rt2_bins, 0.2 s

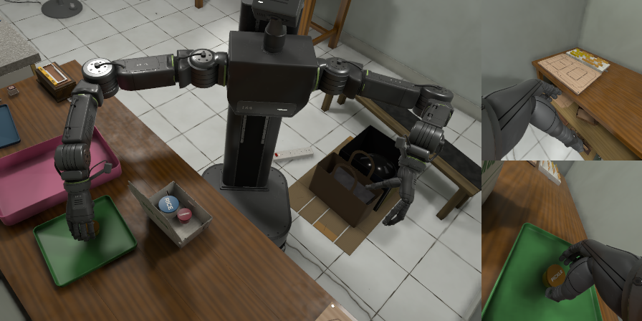R 526 -492 40, 0 0 -100, 98 18 0, 54, tips 13 6 105, 18 72 105, 3 73 105, -10 73 102, -23 75 92. L 534 252 200, 9 -68 -73, -94 -29 16, 81, tips 13 10 103, 18 -89 104, 3 -90 105, -11 -90 102, -24 -88 86. Base. Camera 1077 -178 994, -64 8 -76, 2 100 9

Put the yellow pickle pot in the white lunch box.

0 128 128 121 128 128 128 83 128 128 128 128 128 128 128 128 128 128 128 128 128 128 128 128 128 128 128 128 128 0 128 128 128 128 128 128 128 128 128 128 128 128 128 128 128 128 128 128
